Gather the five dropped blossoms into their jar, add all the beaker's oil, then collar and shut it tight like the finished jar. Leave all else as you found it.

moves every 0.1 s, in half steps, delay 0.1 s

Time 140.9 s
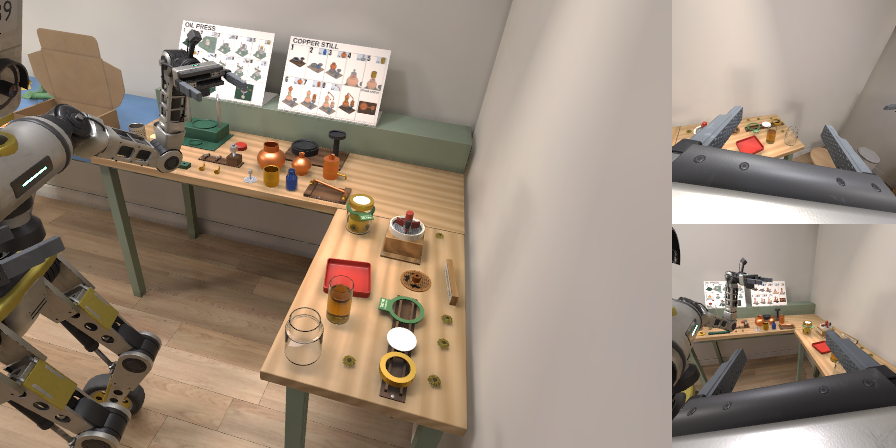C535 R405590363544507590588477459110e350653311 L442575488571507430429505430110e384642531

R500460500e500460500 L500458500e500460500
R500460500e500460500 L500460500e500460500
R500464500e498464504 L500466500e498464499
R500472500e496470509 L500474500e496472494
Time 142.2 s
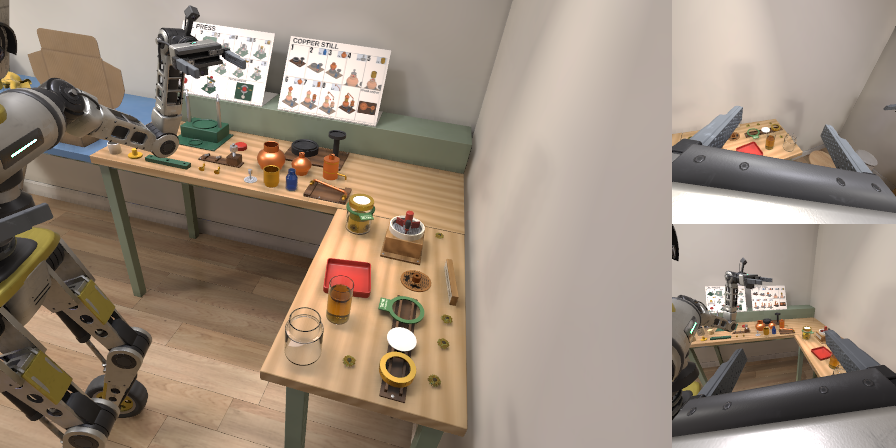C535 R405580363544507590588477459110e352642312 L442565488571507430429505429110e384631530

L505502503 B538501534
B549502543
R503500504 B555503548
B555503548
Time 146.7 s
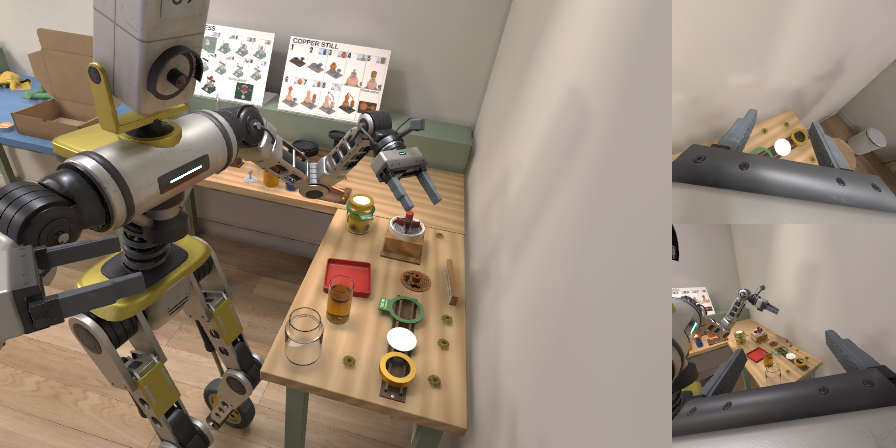C535 R449580339581507559559477422110e376641320 L560612427549551429421491439062e499639500

L560578480521480521488e531490471
L555582482521478521500e526494468
L547586484522478519494e521498465
L538590489522480519500e516502466
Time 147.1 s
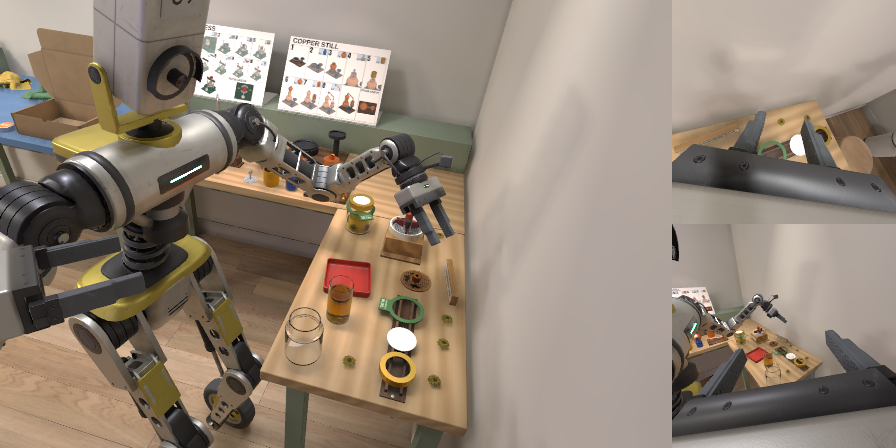C535 R449580339581507559558477422110e376641321 L572631423550569447434491426044e505637493

L533594491519480520500e512506464
L527596495519478520500e509508462
L519598498522478519500e506508463
L513598500522480519500e506508463
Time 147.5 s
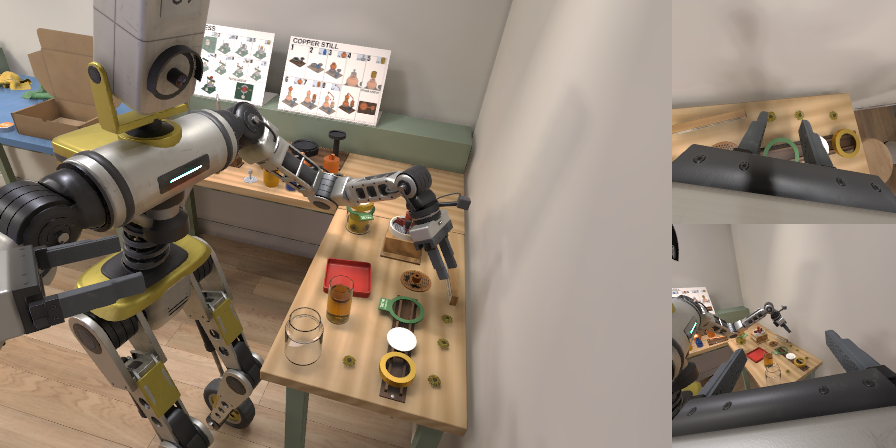C535 R449580339581507559559477422110e376641321 L578652422545583467448494415044e507639485

L510596502520480518500e504510462
L505582503515484516500
L502562501511490510500e502502486
L500534500506494505500e502498496
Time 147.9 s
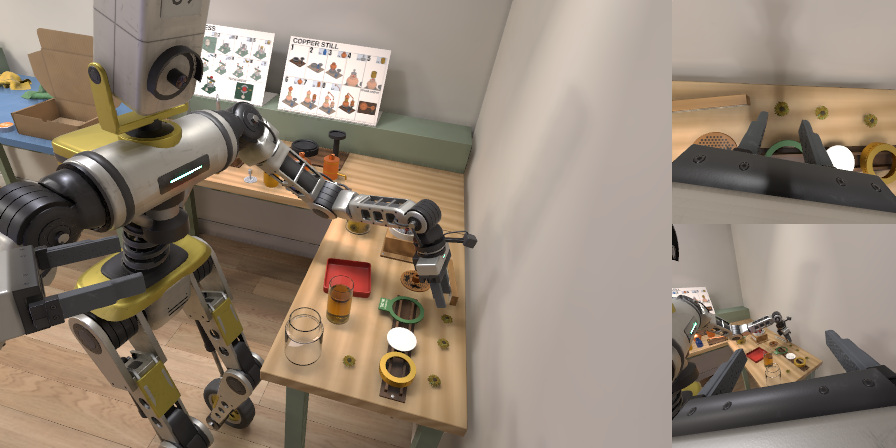C535 R449580339581507559559477422110e376641320 L580671422538591483459500409044e508640479

L500510500e502498501
hold
hold
L500500500
L500500500
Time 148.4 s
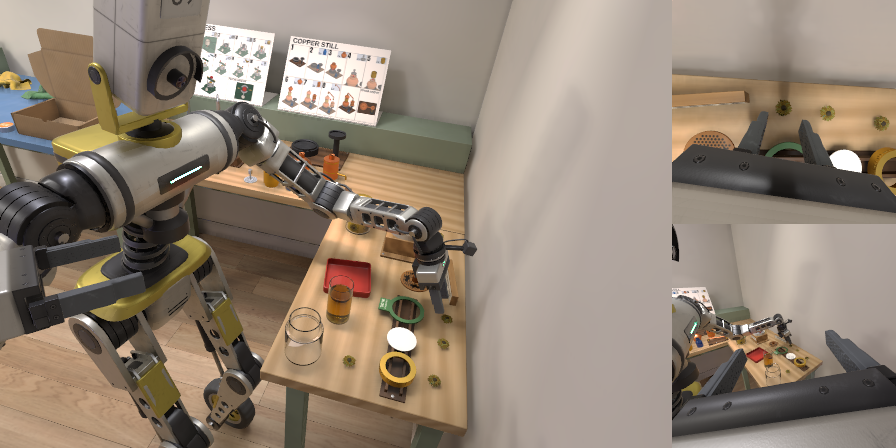C535 R449580339581507559559477422110e376641320 L580672422537592484460500408044e508640479

L505510498500500500497
L513528495500500500496
L519542491
L522544490e506494492
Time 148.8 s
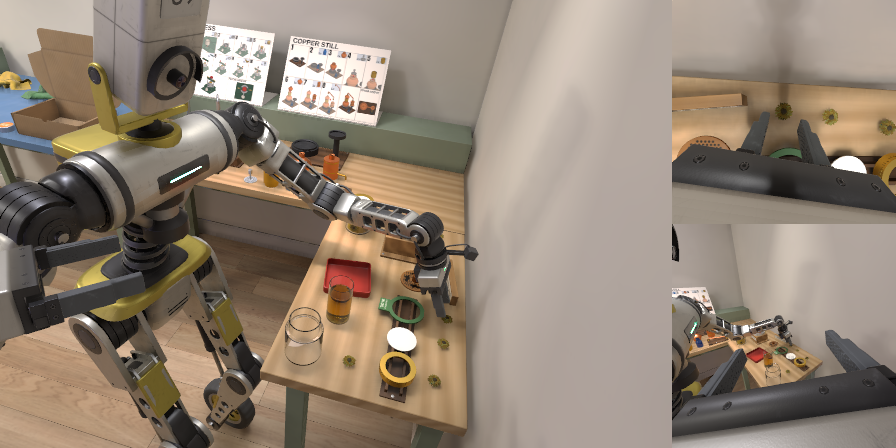C535 R449580339581507559559477422110e376641320 L582678421537592484460500408040e508640476

L516532494e509490500
L509514500498500499500e504494502
hold
L500500500500500500497
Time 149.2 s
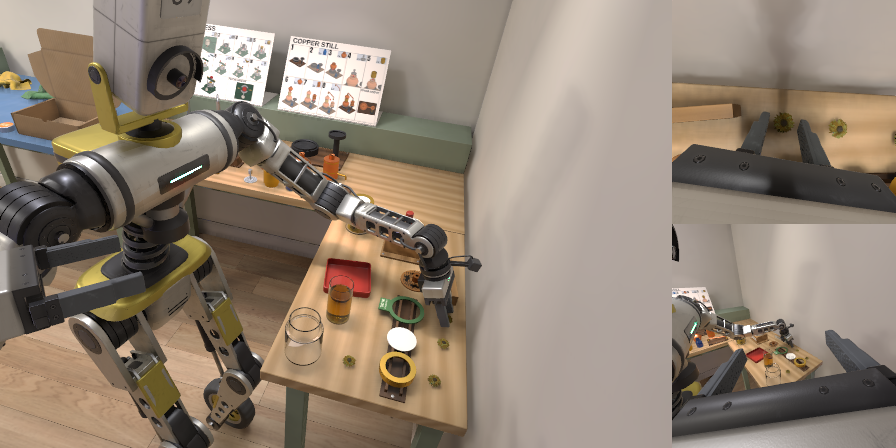C535 R449580339581507559559477422110e376641321 L585682420537591483460500409039e510639476

L498500499500500500496
hold
L499500502500500500497
hold
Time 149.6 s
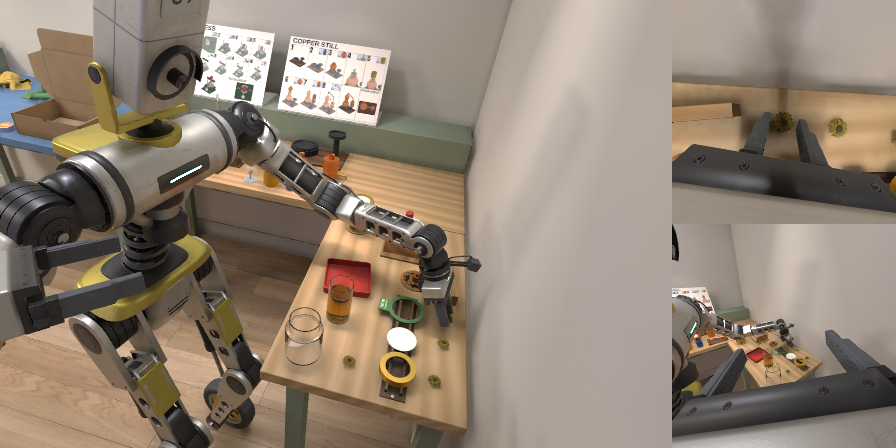C535 R449580339581507559559477422110e376641321 L584682420537591483460500409033e510639476

L500500500500500500497
hold
L500500500500500500497
hold
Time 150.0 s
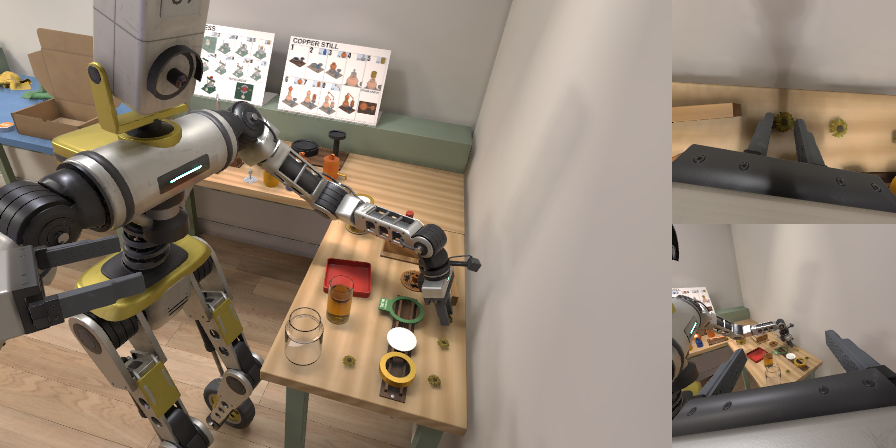C535 R449580339581507559559477422110e376641321 L584682420537591483460500409028e510639476

L500500500500500500497
hold
L496484498500502500500
L491456496502506501500
L476434491502512501500
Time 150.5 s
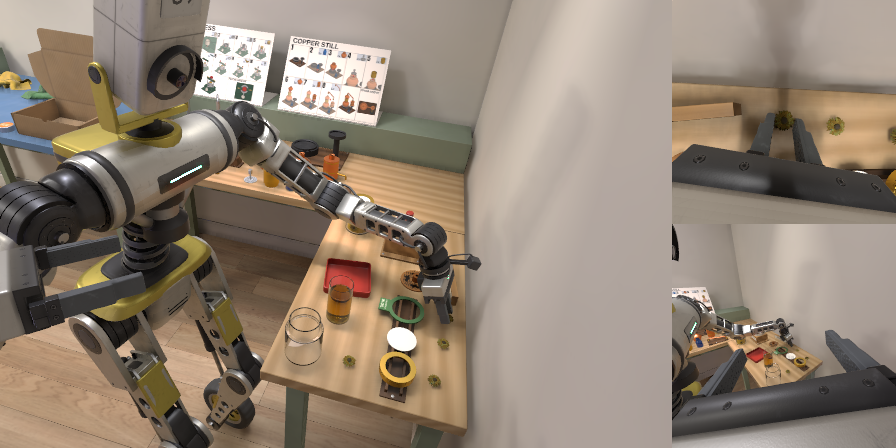C535 R449580339581507559559477422110e376641321 L583677420537591483458500409027e510638477

L449426483503518504500
L427432477503520504500
L412448470503520504500
L403464468504520506500
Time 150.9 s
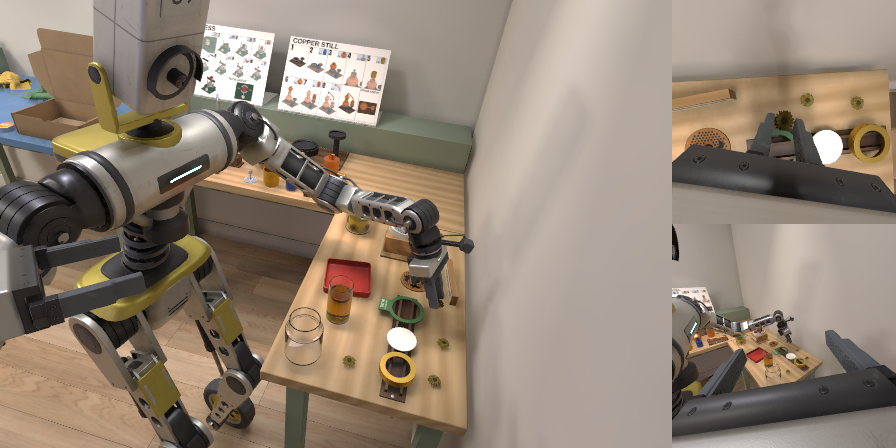C535 R449580339581507559559477422110e376641321 L569663415533592480445501416027e511637481

L397476465504520506500e498500508
L395482464503520504500e501496507
L395484464503520504500e507490503
L395484464502520505500e514484498
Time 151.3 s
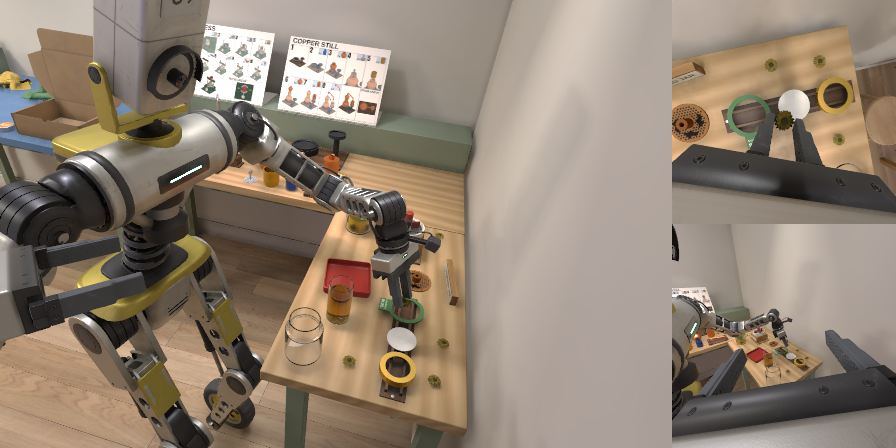C535 R449580339581507559559477422110e376641321 L543657406526594477432501427027e511636482

L395484464504520506500e522474495
L395484464504520506500e524474482
L395484464502520505500e523474473
L393488463502520505500e527468466
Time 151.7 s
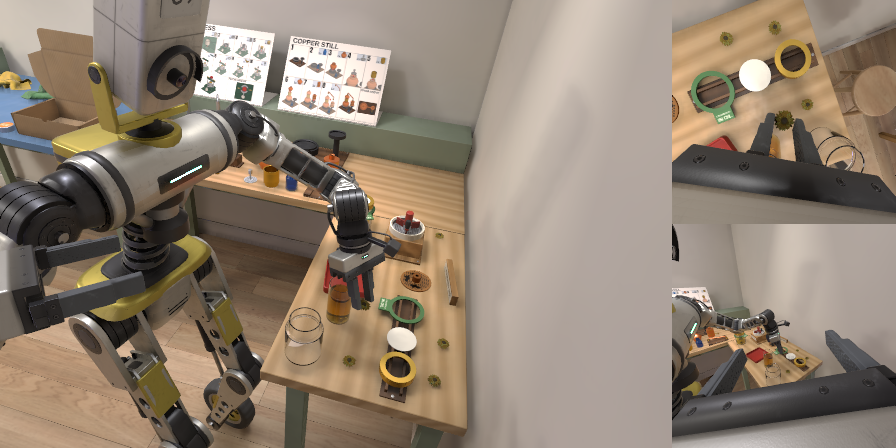C535 R449580339581507559559477422110e376641320 L523654399520595476423501437027e516631479

L394492466503520504500e529462456
L408500470503518504500e525468456
L431512477503512504500e512486464
L458514485501508503500e502500477
